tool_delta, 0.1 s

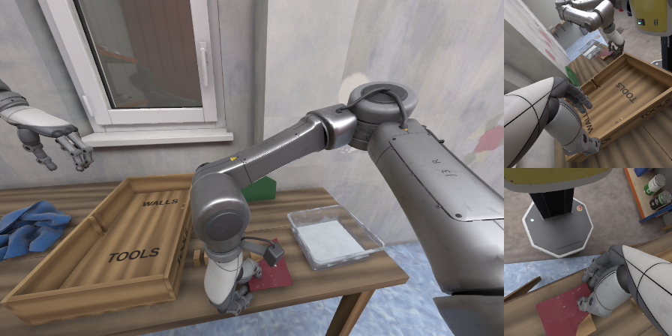R -1 386 210, 47 77 44, -57 64 -52, 27, tips 15 29 134, 26 72 135, 7 73 135, -11 43 72. L -482 191 391, 0 100 0, -99 0 -12, 56, tips 13 -15 134, 25 -87 136, 7 -87 135, -11 -43 71. Base. Camera 1236, 0 45 89, 100 0 0

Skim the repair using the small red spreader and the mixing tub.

R500490508500501500500t499500499i499500500m500500500r500500500 L500500500500500500499t500501500m500501500r500500500 B500500500
